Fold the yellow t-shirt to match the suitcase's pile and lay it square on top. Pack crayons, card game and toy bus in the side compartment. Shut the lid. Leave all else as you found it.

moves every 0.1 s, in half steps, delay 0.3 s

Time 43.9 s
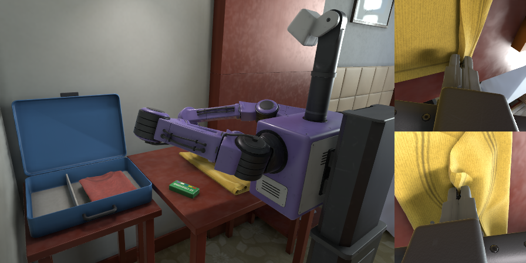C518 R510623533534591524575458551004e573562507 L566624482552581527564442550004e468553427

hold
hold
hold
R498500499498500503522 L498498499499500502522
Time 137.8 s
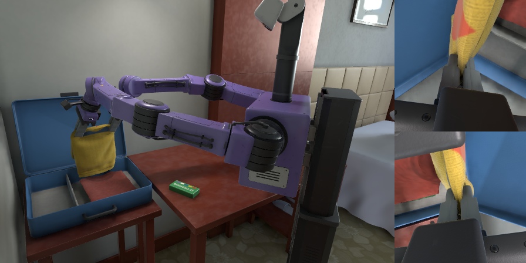C518 R413584500454588516447459574008e517538519 L387584482454587516553541426008e470544412

R528526463494502487500 L528526463494502487500
R528526463494502487500 L528528463494502487500
R528528463494502487500 L528528463495502488500
R528528463495502488500e497512494 L528528463495502488500
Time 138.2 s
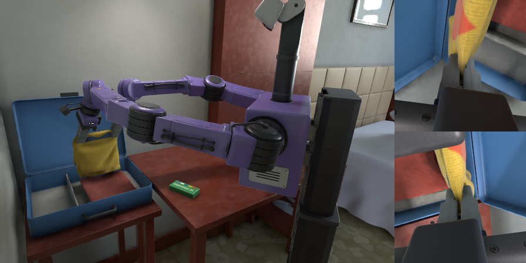C518 R417588494461591515446464576008e517539517 L391588476461591514554536424008e468545405

R527530465497502489500e497514494 L527530465495502488500
R526532467497502489500 L526532467497502489500
R524534470497502489500 L525534468497502489500e496520467
R523532472499502490500 L523532472499502490500e496520470
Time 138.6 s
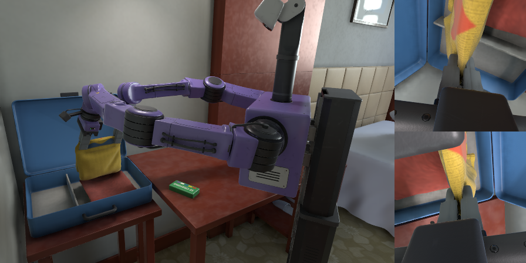C518 R421593488467594513445470578008e516540516 L395593470466593513555530422008e468545399

R521528475498502492500 L520528474498502492500e498516476
R519524479 L518524478498502492500
R514520483499502495500 L514518483
R511514488 L511514488
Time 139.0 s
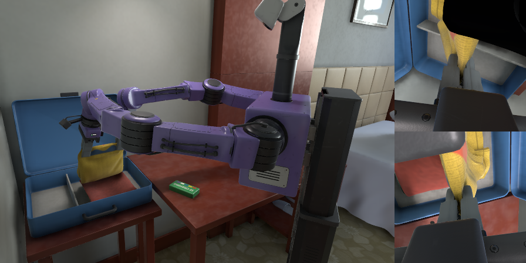C518 R425598484472595512444474578008e516542514 L399598465472595512556527422008e467548393

R507510492 L507510492
L503506495499500497500
L501502498
hold
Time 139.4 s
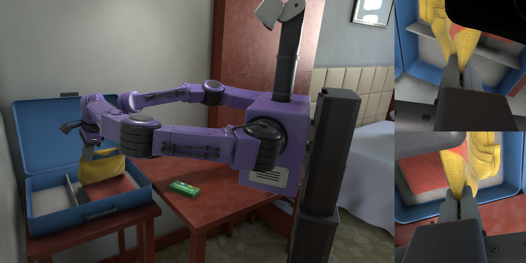C518 R427601482474596512444475579008e516543513 L401601463474596512556525421008e467549391

hold
hold
R504504498 L502504497
R506512494 L506510494
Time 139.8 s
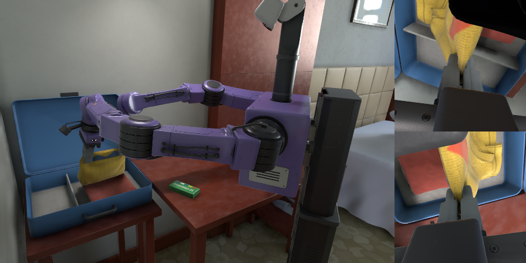C518 R427601481475596512444475579008e516543513 L401601463475596511557524421008e467549391

R509520489501500498500 L509520489501500498500
R512528484 L513526485
R516534481502500497500 L516534481502502497500
R518538478 L518538478502502497500
R519540479502500497500 L519542476502502497500
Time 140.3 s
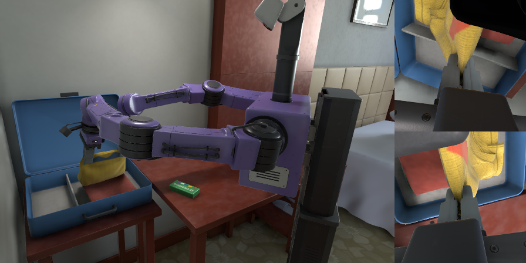C518 R428603480475596512444475579008e516544513 L402603462475596511557524421008e468550389

R520544477502502497500 L518542478
R519544479502502497500 L518544478502500497500
R518546478502502497500e497524489 L517546480504500498500e507522472
R517546480502500497500 L517546480505502496500e505524471
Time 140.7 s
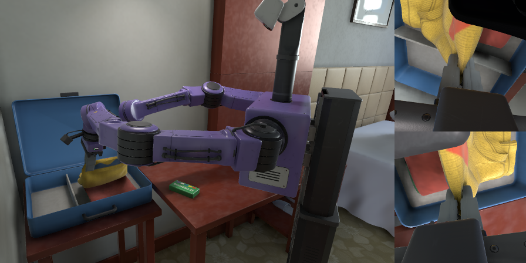C518 R430609477476596513444475579008e515545512 L405609458477596513556524421008e468552384

R516546481504500498500 L516546481e507524472
R514546483504500498500 L516546481504502498500e508522474
R514546483505500499500 L514546483504500498500e506520478
R513542485 L513542485504500500500e506518478
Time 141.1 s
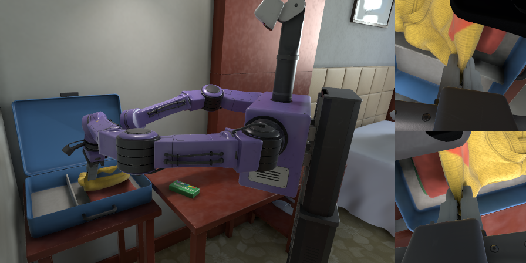C518 R433616474478597514444475579008e515549510 L407616455478596515556525421008e469555379

R512538486504502500500 L512540486e507516481
R509530492 L509532489
R507524492502500501500 L507524495502500501500
R505516496
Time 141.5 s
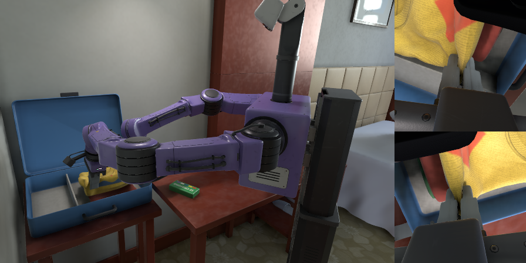C518 R435624471479596517444474578008e515552508 L409624452479596517556526422008e470558376

L501508498
hold
hold
hold
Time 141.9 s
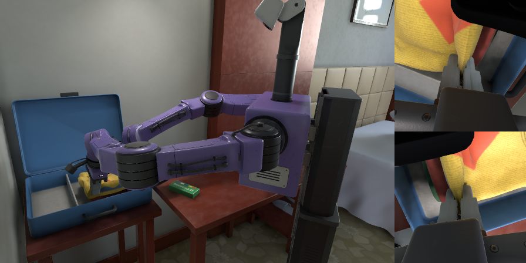C518 R436627470478596518444473578008e515553507 L410627451478596518556527422008e471559374

hold
R502498497502500501500 L502498497502500501500
R504498493503500502500 L507498492503500502500
R506496490505500503500 L509496489505500503500
R508496491505500503500 L509496489505500503500
R506496494
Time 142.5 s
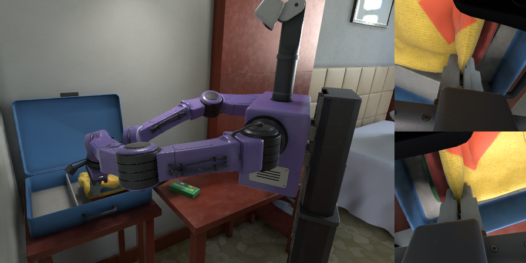C518 R437627470478596518444472578008e515553507 L411627451478596518556528422008e471559373

hold
L501498498
hold
hold
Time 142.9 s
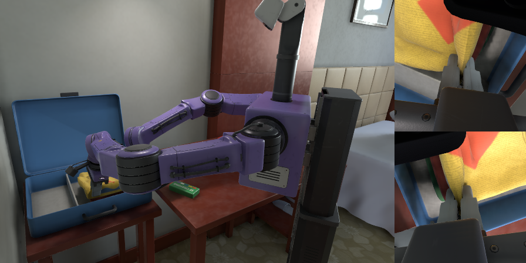C518 R438627468477595521445469577008e515552506 L412627450476595521556531423008e472559370

hold
hold
R503492495500500500532 L504492498498500499532
R505482491498500499500 L507482492
R511466485497500498500 L511468485495500497500
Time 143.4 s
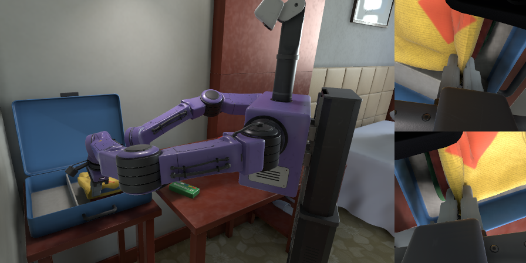C518 R438627468477595521445469577008e515552506 L412627449476595521555531423008e472559370

R512454484493500496500 L512456484493500496500
R509442489490500494500 L509444489491500492500
R504436498487500490500 L504436498487500490500e494472518
R497430505485500489500 L497428505485500489500e488472532
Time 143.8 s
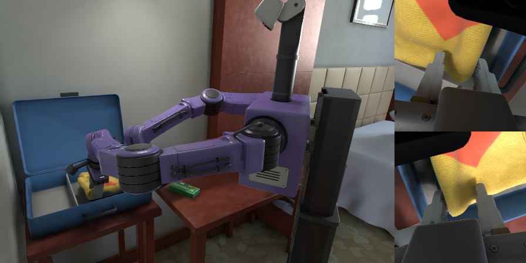C518 R439624467477595520444470578040e515549506 L413624448477595520556529422040e472557369

R493428512485500489500 L493426512485500489500
R487426518486500492500e501482514 L487426518488500493500
R484430523490498494500e504486514 L486430524490500494500
R481432528491500495500 L481432528490500497500
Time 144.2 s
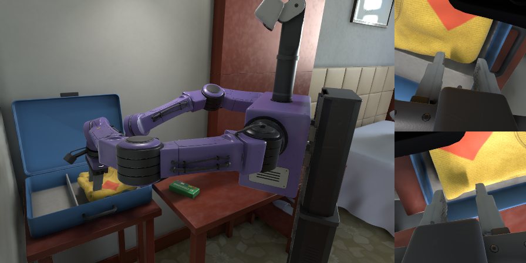C518 R439614466482597513443478579040e515545509 L413614447482597513557521421040e471552372

R479434532493500496500 L479434532491500495500
R480438530493500496500 L480436530492500498500
R482442527 L481442528494500499500
R485452521495500497500 L485452521494500499500
